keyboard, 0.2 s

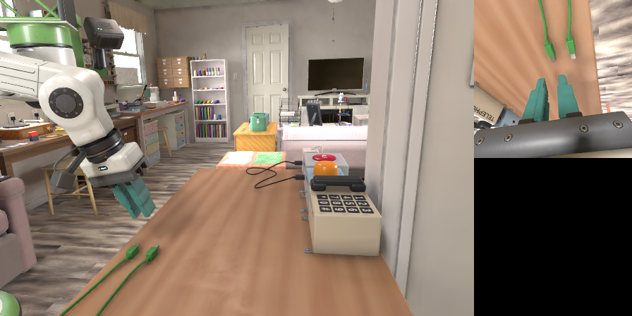R -184 227 546, 30 92 23, -92 22 34, 18. Base. Camera 1171, -1 24 97, 100 3 0

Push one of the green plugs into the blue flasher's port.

> a4 f6 s6 k1 q5 l1
